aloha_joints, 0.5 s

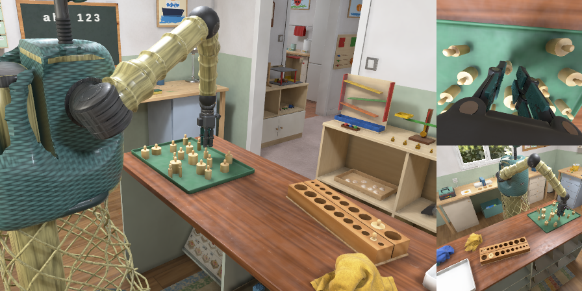R joints 120 -15 31 86 -31 -41 66, 710 182 92, -1 -1 -100, -21 -98 2, 23. Torso joints 695. Base. Camera -284 -1191 727, 57 74 -36, 80 -60 3
[2.100, -0.260, 0.542, 1.509, -0.547, -0.707, 1.151, 0.21, 0.695, 0.000, 0.000, 0.000]

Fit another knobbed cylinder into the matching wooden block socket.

[2.075, -0.275, 0.528, 1.492, -0.547, -0.693, 1.152, 0.21, 0.695, 0.000, 0.000, 0.000]
